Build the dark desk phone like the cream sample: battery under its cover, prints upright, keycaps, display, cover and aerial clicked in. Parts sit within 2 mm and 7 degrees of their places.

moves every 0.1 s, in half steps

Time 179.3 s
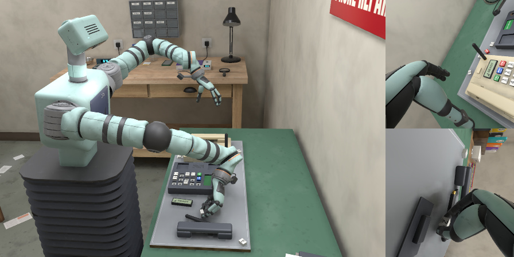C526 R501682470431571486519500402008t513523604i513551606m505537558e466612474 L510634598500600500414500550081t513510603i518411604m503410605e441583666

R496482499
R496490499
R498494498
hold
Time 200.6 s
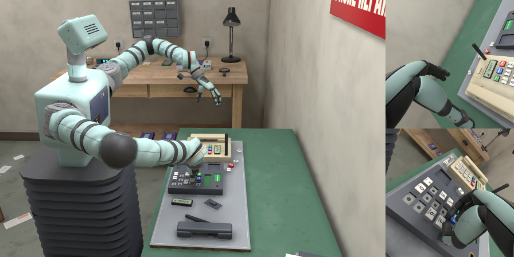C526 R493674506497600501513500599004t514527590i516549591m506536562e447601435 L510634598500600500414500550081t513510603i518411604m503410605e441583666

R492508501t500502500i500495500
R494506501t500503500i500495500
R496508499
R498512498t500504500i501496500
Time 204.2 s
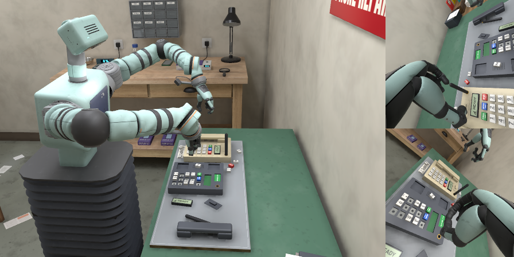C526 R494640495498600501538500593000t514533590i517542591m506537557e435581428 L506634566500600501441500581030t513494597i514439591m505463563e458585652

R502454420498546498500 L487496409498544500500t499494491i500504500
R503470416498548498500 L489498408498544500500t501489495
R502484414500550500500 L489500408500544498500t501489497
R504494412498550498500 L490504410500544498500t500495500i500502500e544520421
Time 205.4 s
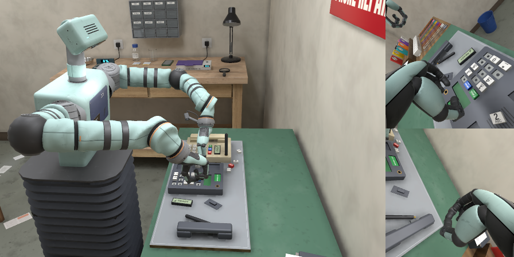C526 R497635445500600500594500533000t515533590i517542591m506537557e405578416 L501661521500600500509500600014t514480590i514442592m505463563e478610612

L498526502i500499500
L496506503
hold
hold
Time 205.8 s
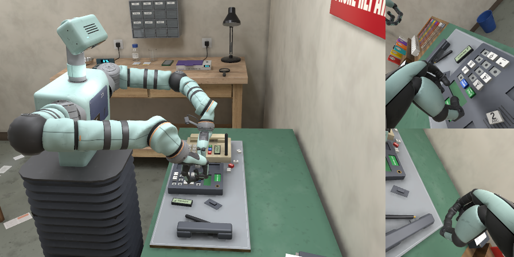C526 R497635445500600500594500533000t515533590i517542591m506537557e405578416 L501663521500600500510500600015t514480590i514441592m505463563e477613611

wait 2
R499494504 L499496504
R499494506
hold
Rt500501499 L498496502
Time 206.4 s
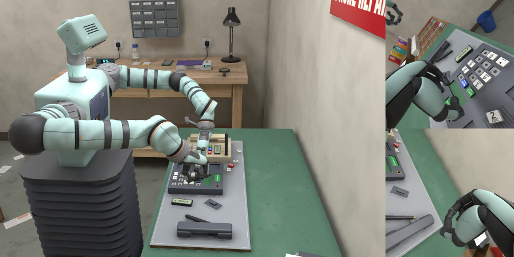C526 R497634445500600500594500534000t515533590i517542591m506537557e406578416 L501663522500600500509500600015t514480590i514441592m505463563e477613612

hold
hold
L488494521
L477490543e494486546
L466492569500498500500
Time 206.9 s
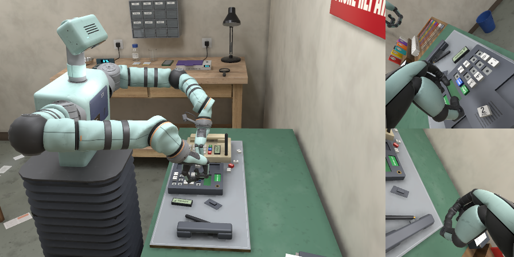C526 R497634445500600500594500534000t514533590i517542591m506537557e406578416 L498662528500600500509500600015t514480590i514441592m505463563e477611617

L454496590500498500500
L448498603500498500500
Rt500502500 L446500606
L446512606500498502500
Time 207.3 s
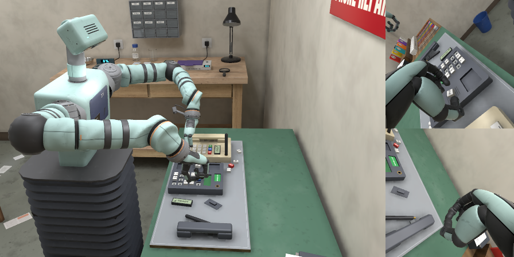C526 R497634446500600500594500534000t514533590i517542591m506537557e406578416 L489662547501600500507500600015t514480590i514441592m505463563e469609639

L447526599
L458544581502498502500
L470556558
L484554534
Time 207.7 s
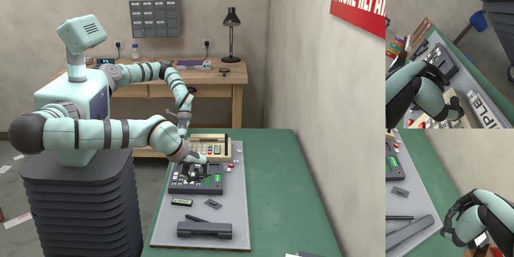C526 R497634446500600500594500534000t514533590i517542591m506537557e406578416 L480673565501600500506500600015t514480590i514441592m505463563e458611654

L492546514
L496526503
hold
hold
hold
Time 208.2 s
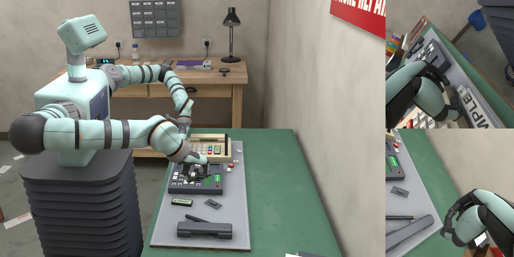C526 R497634445500600500594500534000t514533590i517542591m506537557e406578416 L479678566500600500506500600015t514480590i514441592m505463563e457615655

hold
hold
L498498500
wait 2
L492504499500494500500
L487510498500488500500
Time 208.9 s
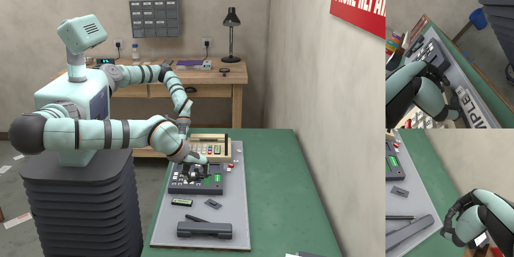C526 R497634445500600500594500534000t514533590i517542591m506537557e406578416 L479679566500600500504500600015t514480590i514441592m505463563e457615655

L487512496498486500500
L489512498498490500500
L492512499500494500500
L496512501
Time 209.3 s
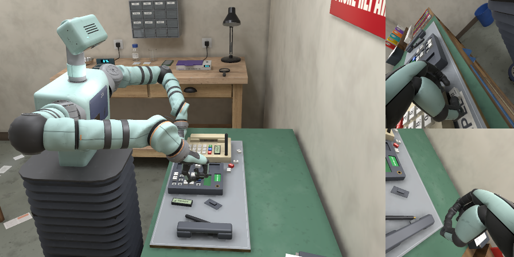C526 R497634445500600500594500534000t514533590i517542591m506537557e406578416 L477682565500600500496500600015t514480590i514441592m505463563e456617655

L498506500
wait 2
Lt500498500i500503500
Lt500496500i500505500
hold
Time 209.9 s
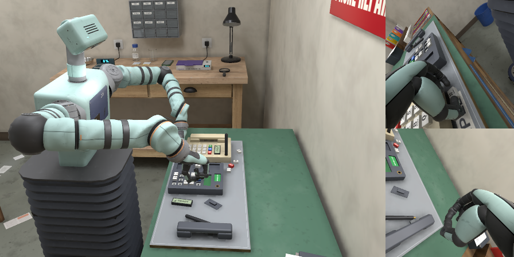C526 R497634445500600500594500534000t514533590i517542591m506537557e406578416 L477683565500600500496500600012t514478590i514443592m505463563e456618655

Lt501497500i501505500
Lt501498500i501505500
Lt500498500i500505500
Lt500502500i500501499
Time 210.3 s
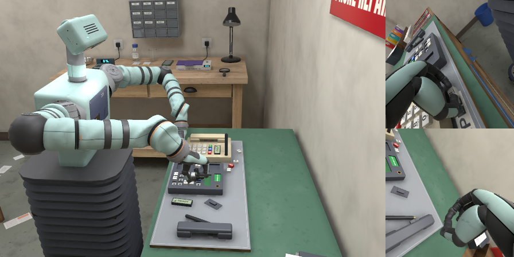C526 R497634445500600500594500534000t514533590i517542591m506537557e406578416 L477683565500600500496500600008t515476590i515447592m505463563e456618655

Lt500499499i501503498m500500499
Lt500496498i501505497m500500497
Lt500494498
Li501506498m500500497
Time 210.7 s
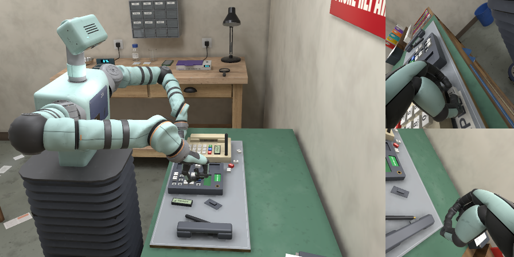C526 R497634445500600500594500534000t514533590i517542591m506537557e406578416 L477683565500600500496500600008t515476590i515448592m506463561e456618655

Ri500499499 L498496500t500494497m500500497
L498492500e504490499
L498484502i501507497m500500497
L498480500
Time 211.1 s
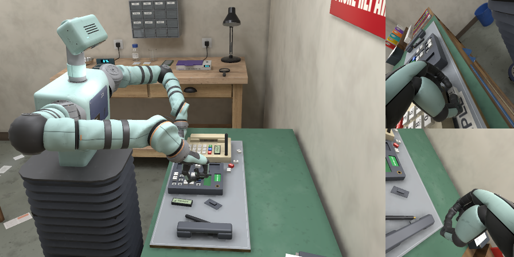C526 R497634445500600500594500534000t514533590i517543591m506537557e406578416 L477682565500600500496500600008t515476590i515448592m506463558e457616655

L498486500
Lm500500498
hold
hold
L497476492m500500498
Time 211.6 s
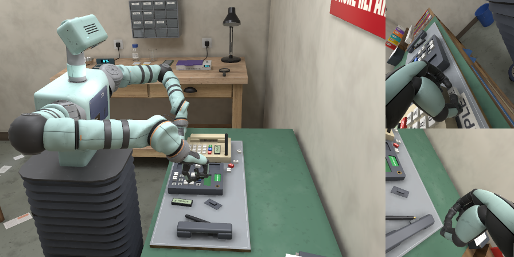C526 R497634445500600500594500534000t514533590i517543591m506537557e406578416 L477680565500600500496500600008t515476590i515448592m506463555e457615655

L496456480500502500500
L497454452
L496460421500504500500
L494470401500506500500
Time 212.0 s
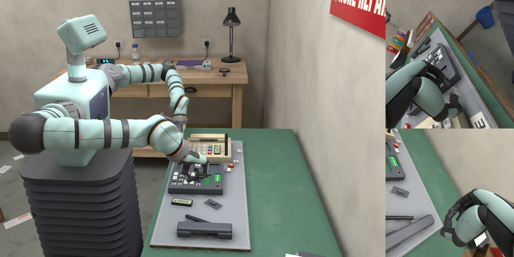C526 R497634446500600500594500534000t514533590i517543591m506537557e406578416 L476671555500600500498500600008t515476590i515448592m506463553e463613648

L494482391498506500500
L494490389498506498500
L494496389498508498500
L494498391500508498500
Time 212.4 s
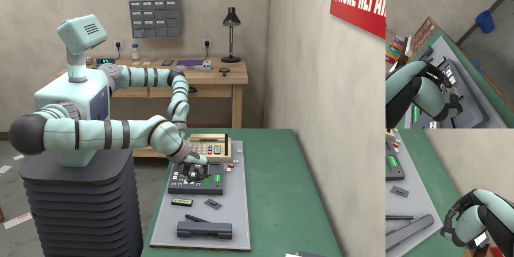C526 R497634445500600500594500534000t514533590i517543591m506537557e406578416 L475669530500600500503500600008t515476590i515448592m506463553e474615626

L493500396500506498500
L493504410498504498500
L495510430
L499516460
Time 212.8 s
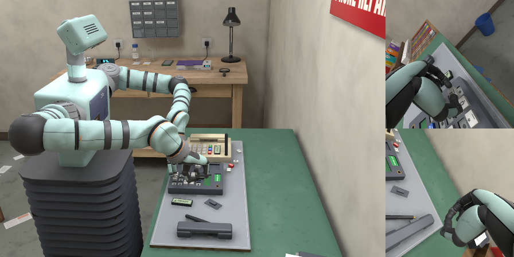C526 R497634445500600500594500534000t514533590i517543591m506537557e406578416 L474671510500600501507499600008t515476590i515448592m506463553e477617606

L499522484
L498514498
hold
L498498502500502500500
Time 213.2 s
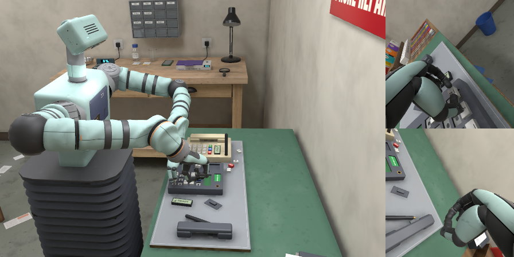C526 R497634445500600500594500534000t514533590i517543591m506537557e406578416 L474674508500600500507500600008t515476590i515448592m506463553e476620603

L498498500
hold
L498498502
L498504502t501495498i501507496m500499499
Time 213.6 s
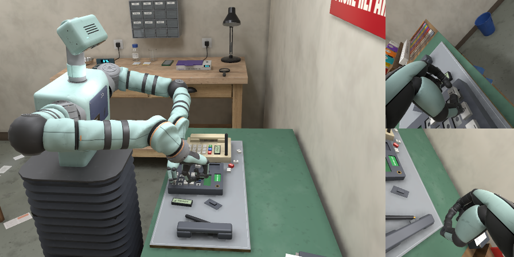C526 R497634445500600500594500534000t514533590i517543591m506537557e406578416 L474674507500600500508500600008t515476590i515448592m506463553e476620603

L498508502
L498508502
L498506502
hold
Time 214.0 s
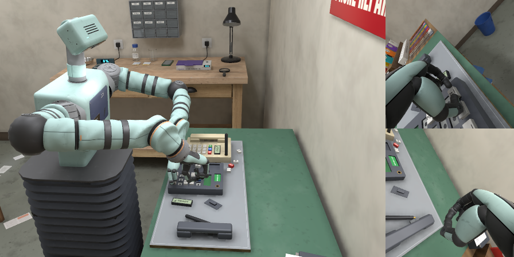C526 R497634445500600500594500534000t514533590i517543591m506537557e406578416 L474676507500600500507500600009t515476591i515448591m506462552e476621603

L498500502
hold
hold
Lt500497499i500503499
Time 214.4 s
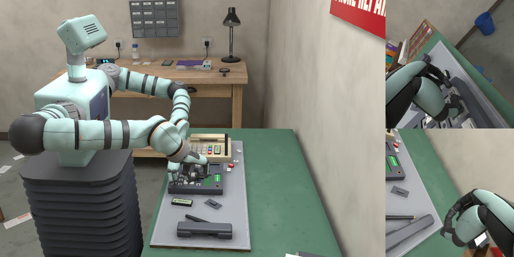C526 R497634445500600500594500534000t514533590i517543591m506537557e406578416 L474677507500600500507500600009t515476591i515448591m506462552e476621603

Lt499500500i500501500
Lt500501500i500499500
Lt500502500i500498500
Lt500503500i500497500
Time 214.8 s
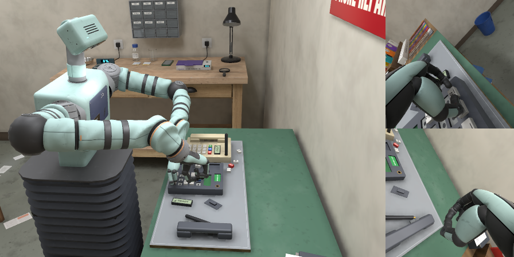C526 R497634445500600500594500534000t514533590i517543591m506537557e406578416 L474677507500600500507500600009t515477591i515448592m506462552e476622603

Lt500504500i500497500
hold
Lt500503500
Ri500498499 L498492502
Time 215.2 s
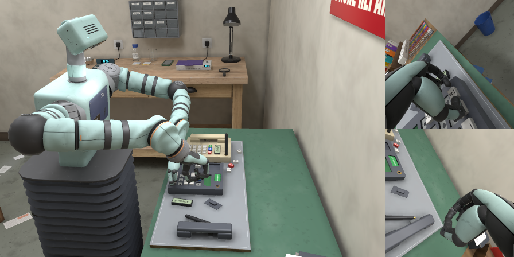C526 R497634445500600500594500534000t514533590i517543591m506537557e406578416 L474677507500600500507500600015t515481591i515445592m506462552e476621603

L498482502t500501500
L502476502t500498500i500498500m500501504
L510472500i499498500m500502506
L510476500m500501507
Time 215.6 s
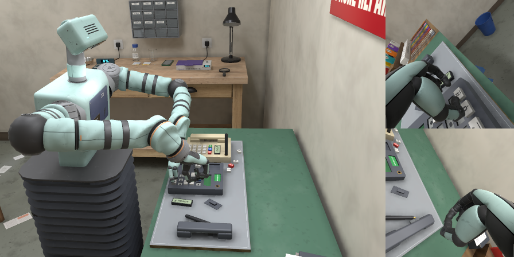C526 R497634445500600500594500534000t514533590i516543591m506537557e406578416 L476673507500600500507500600014t515480591i515443592m506463555e477619603

Lt499499500m500500506
hold
Lm500500503
hold
hold
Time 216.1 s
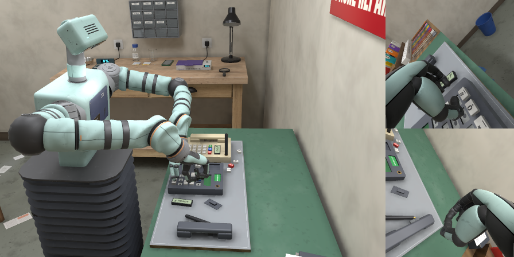C526 R497634445500600500594500534000t514533590i516543591m506537557e406578416 L476671507500600500507500600013t514479591i514443592m506464562e477618603

L496502501t500497500i500503500
L496506501t501495500i501505500
L494506503
L494506503i501505500
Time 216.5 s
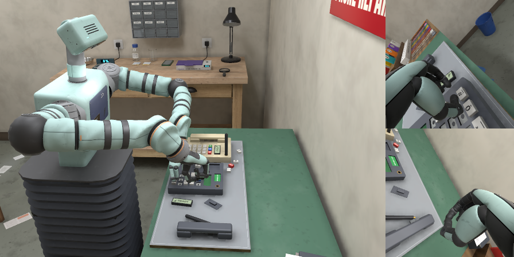C526 R497634445500600500594500534000t514533590i516543591m506537557e406578416 L476673507500600500507500600008t515475591i515447592m506464562e477619603

L494508503t500498500i500505500
L492508501i500505500
L492508501t500498500i501505500
L496508503t500497500i501505500
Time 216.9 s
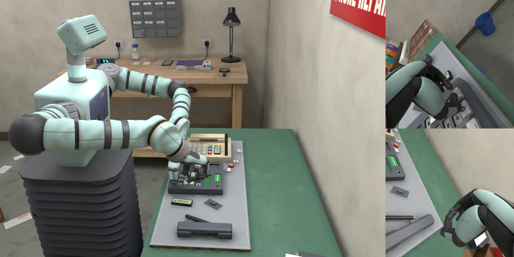C526 R497634445500600500594500534000t514533590i516543591m506537557e406578416 L475675507500600500507500600003t515473591i515452592m506464562e476621603

L498510502i501505500
L498512502t500496500i500504500
L499514504t500496500
L499520504
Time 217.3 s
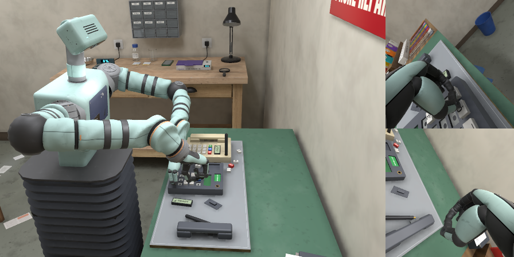C526 R497634445500600500594500534000t514533590i516543591m506537557e406578416 L475677507500600500507500600000t515468589i516458590m506464562e476622602

Lt500498501
L501514504t500498501
L501502504
L501486504t500497501
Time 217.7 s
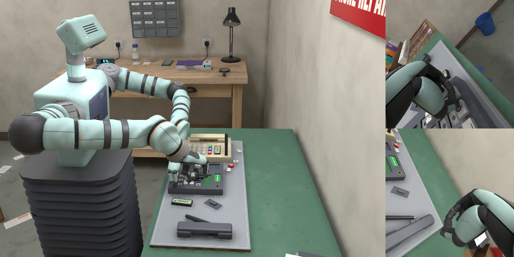C526 R497634445500600500594500534000t514533590i516543591m506537557e406579416 L475677507500600500508500600000t514467590i516458590m506464562e476622602

L505470503t500496501i500500501
L506462501t501498499i501503499
L502472502t502492495i502509494m500500498
Lt502487491i503514490m500500497
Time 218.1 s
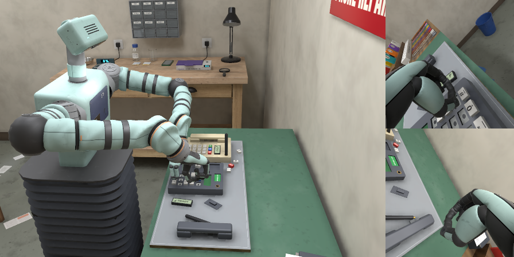C526 R497634445500600500594500534000t514533590i516543591m506537557e406578416 L476672507500600500507500600000t515466591i516458592m506464562e477618603

Lt502485490i503514489
Lm500500497
L502496502i503513490
L513484504t502491494i502507494m500500499
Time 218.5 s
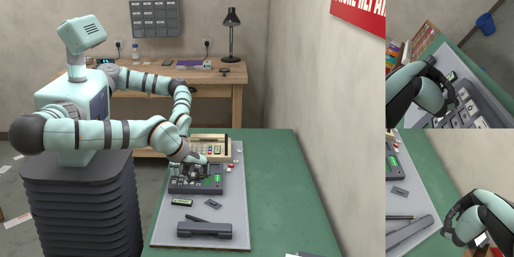C526 R497634445500600500594500534000t514533590i516543591m506537557e406578416 L477671507500600500507500600000t514466590i516458591m506464558e477618603

L530472507500498500500t500504499i499494499m500500502
L559474509t500513500i499485500m500501503
L585482511500496500500t499514501i498484501
L600490514m499500502
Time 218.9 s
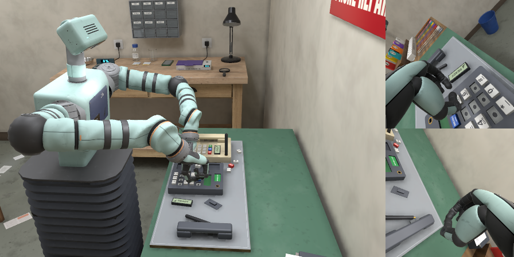C526 R497634445500600500594500534000t514533590i516543591m506537557e406578416 L489667508500600500506500600006t514474590i515447591m506464561e477616602

L607494517498496498500t500505500m499499502
L607496527498494498500
L601496542500494498500
L593498560500494498500i500501500
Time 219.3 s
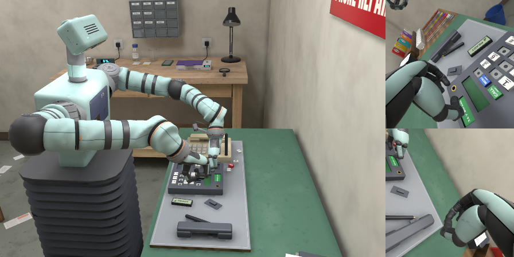C526 R497634445500600500594500534000t514533590i516543591m506537557e406578416 L513666514499600500502500600014t514479590i514442592m505463562e477618599

L583498574500494498500t500499500
L567498589502494498500
L555498598502494498500
L547504601500494500500
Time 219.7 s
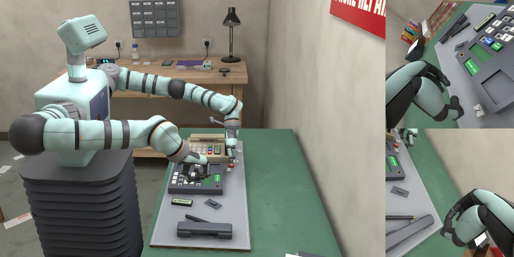C526 R497634445500600500594500534000t514533590i516543591m506537557e406578416 L529667532500600500498500600013t514479590i514442592m505463562e477619604

L541512598500494500500e498502533
L532528584
L524538565
L513540536502498500500
